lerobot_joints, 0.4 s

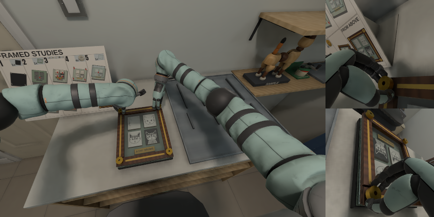R joints 77 22 -44 44 146 -138 -56, 538 -89 58, 0 0 -100, -82 57 0, 20, tips 12 21 104, 20 54 106, 5 55 105. L joints 90 36 -85 95 93 -116 159, 540 91 57, 0 0 -100, -76 -65 0, 21, tips 13 -22 104, 20 -56 105, 5 -55 105. Torso joints 241. Base. Head -12 42. Camera 143 -16 512, 63 -15 -76, -20 -98 3
{"right_j1.pos": 76.8, "right_j2.pos": 21.7, "right_j3.pos": -43.8, "right_j4.pos": 43.8, "right_j5.pos": 145.6, "right_j6.pos": -138.4, "right_j7.pos": -56.3, "right_grip.pos": 25, "right_thumb_x.pos": 12.1, "right_thumb_y.pos": 21.4, "right_thumb_z.pos": 104.4, "right_index_x.pos": 20.2, "right_index_y.pos": 53.9, "right_index_z.pos": 105.7, "right_middle_x.pos": 5.1, "right_middle_y.pos": 55.1, "right_middle_z.pos": 105.0, "left_j1.pos": 89.8, "left_j2.pos": 36.4, "left_j3.pos": -85.5, "left_j4.pos": 95.2, "left_j5.pos": 93.4, "left_j6.pos": -115.8, "left_j7.pos": 159.3, "left_grip.pos": 26, "left_thumb_x.pos": 12.7, "left_thumb_y.pos": -22.1, "left_thumb_z.pos": 104.2, "left_index_x.pos": 19.8, "left_index_y.pos": -56.1, "left_index_z.pos": 105.1, "left_middle_x.pos": 5.5, "left_middle_y.pos": -54.9, "left_middle_z.pos": 105.4, "t1.pos": 240.7, "forward.pos": 0.0, "left.pos": 0.0, "turn_left.pos": 0.0, "pan.pos": -11.5, "tilt.pos": 42.5}

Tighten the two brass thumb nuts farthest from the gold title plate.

{"right_j1.pos": 68.4, "right_j2.pos": 29.1, "right_j3.pos": -39.6, "right_j4.pos": 61.4, "right_j5.pos": 132.6, "right_j6.pos": -116.4, "right_j7.pos": -42.1, "right_grip.pos": 3, "right_thumb_x.pos": 14.1, "right_thumb_y.pos": 38.1, "right_thumb_z.pos": 100.3, "right_index_x.pos": 18.6, "right_index_y.pos": 45.5, "right_index_z.pos": 103.1, "right_middle_x.pos": 5.1, "right_middle_y.pos": 48.7, "right_middle_z.pos": 103.2, "left_j1.pos": 83.5, "left_j2.pos": 43.7, "left_j3.pos": -80.0, "left_j4.pos": 103.5, "left_j5.pos": 76.3, "left_j6.pos": -99.6, "left_j7.pos": 128.2, "left_grip.pos": 24, "left_thumb_x.pos": 12.8, "left_thumb_y.pos": -24.3, "left_thumb_z.pos": 104.3, "left_index_x.pos": 19.7, "left_index_y.pos": -57.8, "left_index_z.pos": 105.1, "left_middle_x.pos": 5.5, "left_middle_y.pos": -55.9, "left_middle_z.pos": 105.4, "t1.pos": 240.7, "forward.pos": 0.0, "left.pos": -0.1, "turn_left.pos": 0.0, "pan.pos": -11.5, "tilt.pos": 42.5}
